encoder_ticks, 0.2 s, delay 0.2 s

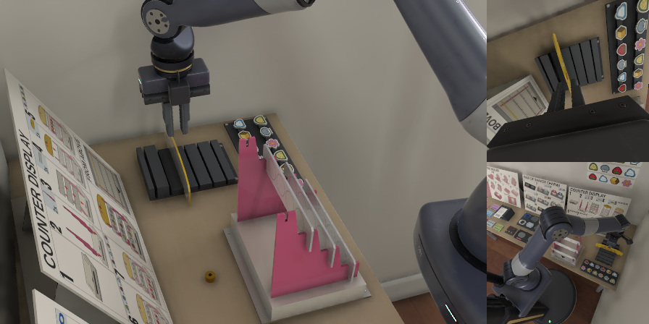R joints 34 53 62 0 66 48, 525 -321 103, -1 0 -100, -99 -13 1, 14. Torso joints 495. Base. Camera 591 583 788, -15 -75 -65, -98 18 3
2440,2646,2748,2045,2801,2595,14,495,0,0,2048

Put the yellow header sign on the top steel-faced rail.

2438,2668,2745,2045,2779,2597,14,495,0,0,2048
